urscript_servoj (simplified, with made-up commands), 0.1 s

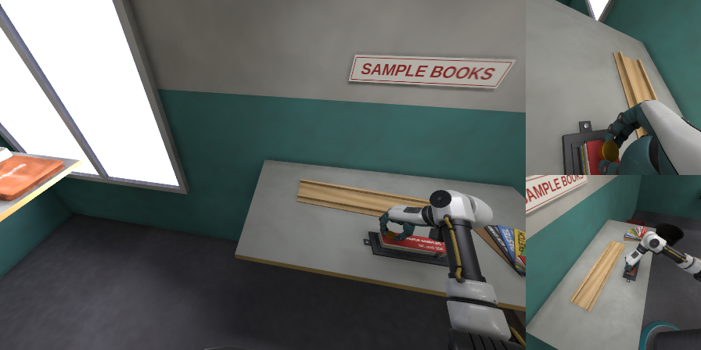R joints 30 29 81 55 -88 -47, 536 -353 68, -1 -1 -100, 67 74 -1, 20, tips 15 27 124, 23 62 125, 6 62 125, -10 43 56, -22 42 51. Torso joints 409. Base. Camera 80 7 662, 76 11 -64, 14 -99 0
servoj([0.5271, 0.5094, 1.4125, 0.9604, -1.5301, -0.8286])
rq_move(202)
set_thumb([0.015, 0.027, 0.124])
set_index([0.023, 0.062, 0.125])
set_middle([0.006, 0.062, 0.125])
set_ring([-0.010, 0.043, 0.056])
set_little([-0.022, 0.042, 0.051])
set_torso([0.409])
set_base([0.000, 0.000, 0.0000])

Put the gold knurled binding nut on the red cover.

servoj([0.3778, 0.4717, 1.6163, 0.6690, -1.3646, -0.3007])
rq_move(242)
set_thumb([0.016, 0.043, 0.120])
set_index([0.022, 0.054, 0.123])
set_middle([0.006, 0.055, 0.123])
set_little([-0.021, 0.041, 0.051])
set_base([0.000, 0.000, -0.0001])
